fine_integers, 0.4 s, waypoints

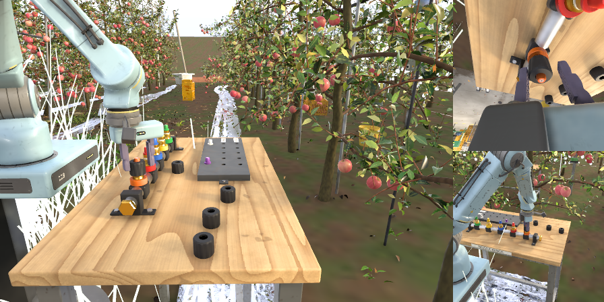R 436 -217 943, 0 0 -100, 82 57 0, 43. Camera 638 -800 1155, 1 95 -30, 100 -1 0
43551,-21711,94269,14496,27871,3,4323

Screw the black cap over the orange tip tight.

43635,-21772,94211,14041,28111,11,4323
